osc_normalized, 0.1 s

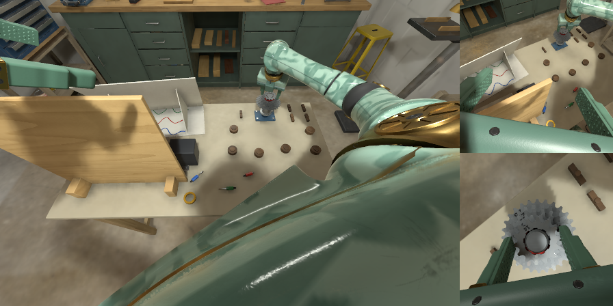R 488 -535 138, 17 -29 -94, -86 -52 0, 59. L 401 21 506, 35 -71 -61, -93 -33 -15, 110. Base. Camera 93 -40 620, 43 -30 -85, -57 -82 0

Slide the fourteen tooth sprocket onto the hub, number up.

[0.001, 0.000, -0.013, 0.000, 0.000, 0.000, 0.12, 0.000, 0.000, 0.000, 0.000, 0.000, 0.000, -1.00, 0.000, 0.000, 0.000]
